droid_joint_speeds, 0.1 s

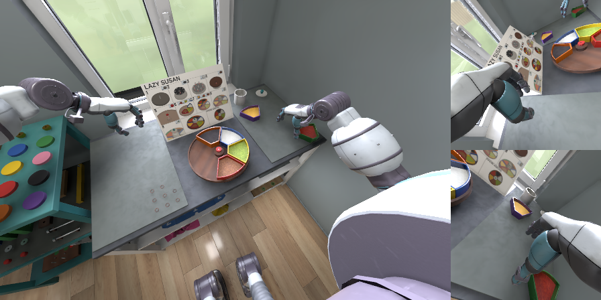R joints 13 46 18 117 43 -70 3, 573 -518 95, 1 -10 -100, 100 7 1, 113, tips 22 -9 153, 30 124 155, 5 125 155. L joints 118 54 -104 100 99 -40 -18, 748 184 196, 0 -1 -100, -53 85 0, 42, tips 22 -27 153, 34 -89 155, 9 -90 155. Torso joints 436. Base. Head -22 56. Camera 202 -26 672, 51 -20 -83, -37 -93 0

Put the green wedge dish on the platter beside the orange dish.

[-0.28, 0.09, 0.38, -0.32, 0.37, 0.25, -0.43, 0.05, 0.000, 0.000, 0.000, 0.000, 0.000, 0.000, 0.000, 0.000, 0.000, 0.00, 0.00, 0.00, 0.00, 0.00, 0.00, 0.00, 0.64, 0.000, 0.000, 0.000, 0.000, 0.000, 0.000, 0.000, 0.000, 0.000, 0.000, 0.000, 0.000, 0.00, 0.00, 0.00]
